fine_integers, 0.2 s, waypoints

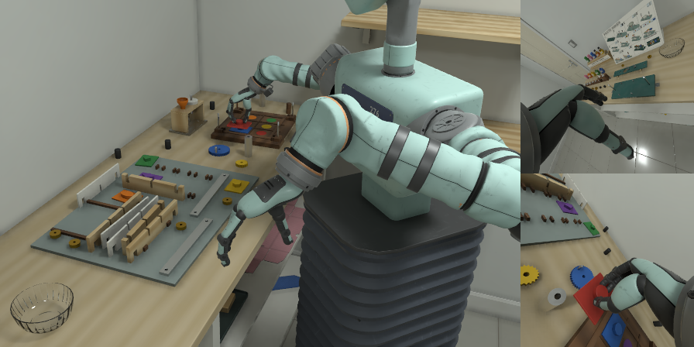R 99 -665 108, 1 0 -100, 87 -49 1, 19, tips 12 23 105, 18 55 106, 4 54 105. L 483 315 362, 0 -1 -100, -100 0 0, 81, tips 13 10 103, 18 -89 104, 3 -90 105. Base. Camera 753 897 828, -37 -80 -48, -91 42 2
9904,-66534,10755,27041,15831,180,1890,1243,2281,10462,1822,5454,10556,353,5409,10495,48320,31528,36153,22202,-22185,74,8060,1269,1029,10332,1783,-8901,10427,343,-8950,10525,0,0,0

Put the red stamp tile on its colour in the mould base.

5229,-68889,10636,27060,15737,-4,447,1422,3500,10154,1675,4465,10267,378,5189,10425,48324,31520,36142,22197,-22178,80,8060,1269,1029,10332,1783,-8901,10427,343,-8950,10525,-5,0,0
